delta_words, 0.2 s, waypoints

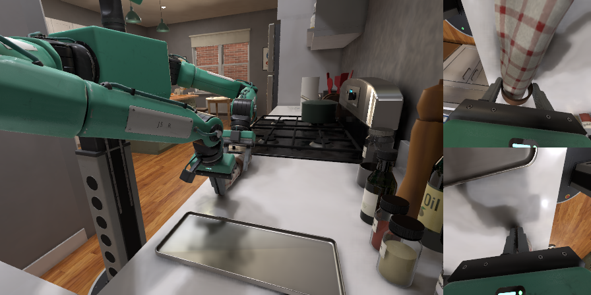R -16 298 547, 15 93 34, -93 1 38, 5. L 34 285 685, -18 87 -45, 93 0 -37, 65. Base. Camera 320, -1 30 95, 100 4 0

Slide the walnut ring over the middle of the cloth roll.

R near 1 tipaway 0 open 40 L right 0 tipaway 0 open 21 B501500500
